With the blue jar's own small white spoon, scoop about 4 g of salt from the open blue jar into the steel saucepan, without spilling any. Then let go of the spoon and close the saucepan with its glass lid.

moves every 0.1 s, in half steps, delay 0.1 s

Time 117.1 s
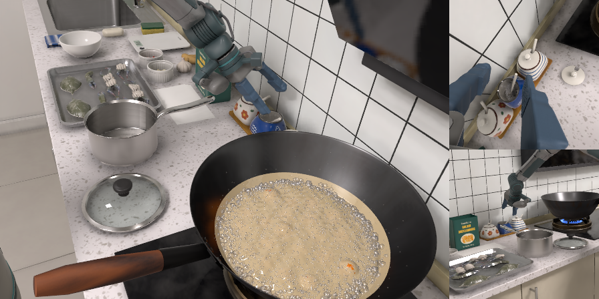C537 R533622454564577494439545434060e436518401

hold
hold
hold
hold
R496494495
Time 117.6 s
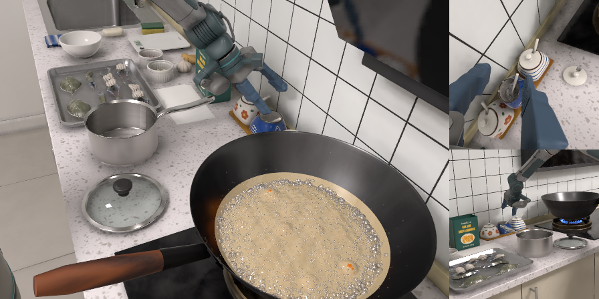C537 R533622454564577494440545434060e436518401

hold
hold
hold
R502502501500500500460
R508508502500500500460
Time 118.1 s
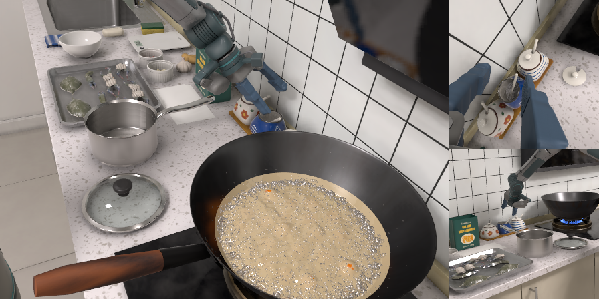C537 R534622454564577494440545434056e436518401

R517520503500498500460
R524528502500498500472
R529532505
R530530508501500498496
R527526506
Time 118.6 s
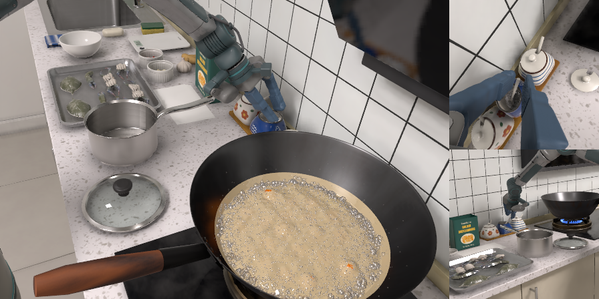C537 R541630455564577495440545434016e441528403

R521520503
R513510501
R504502500
R500498500
hold
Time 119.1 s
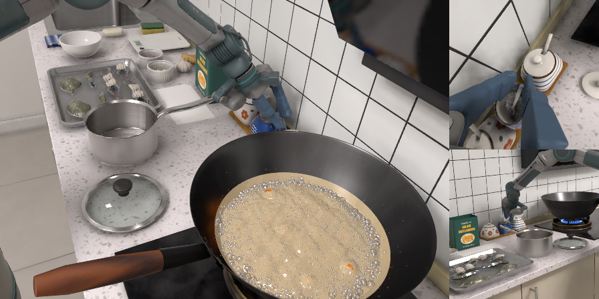C537 R544634456564577495440546434016e444533403

hold
R497496498500500500484
hold
hold
hold
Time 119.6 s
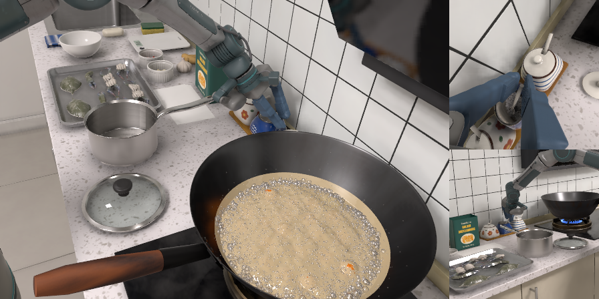C537 R544634456564577495440545434005e444533403

hold
hold
hold
hold
hold
